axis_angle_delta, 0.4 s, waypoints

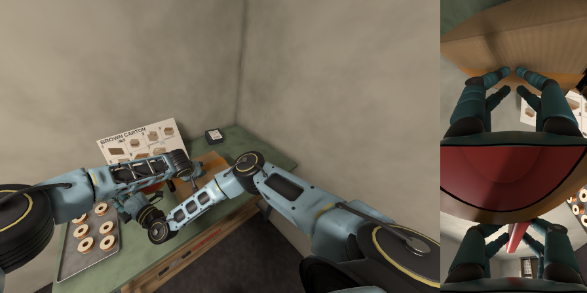R 560 132 285, 85 52 11, -4 26 -96, 15, tips 19 -10 129, 19 21 132, -19 18 131, -19 -13 129. L 570 -145 220, 46 -32 -83, 18 95 -27, 7, tips 19 10 130, 19 -13 131, -19 -13 131, -19 13 131. Base. Head -27 38. Camera 129 -38 721, 69 -36 -62, -46 -89 0

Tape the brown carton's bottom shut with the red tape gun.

right position: 0.2 -0.4 -2.3; rotation: -0.97 -0.07 -0.23 1.8; gripper: 0.0; thumb: -0.1 1.8 -0.8; index: 0.0 -4.6 -3.1; middle: 0.0 -4.3 -3.1; ring: 0.0 3.5 -2.3
left position: 0.1 0.2 -0.5; rotation: 0.74 -0.19 0.65 0.5; gripper: 2.0; thumb: 0.1 1.4 0.4; index: 0.0 -0.1 0.0; middle: 0.0 -0.1 0.0; ring: 0.0 0.0 0.0
base: 0.0 0.0 0.0
head: 0.0 0.1
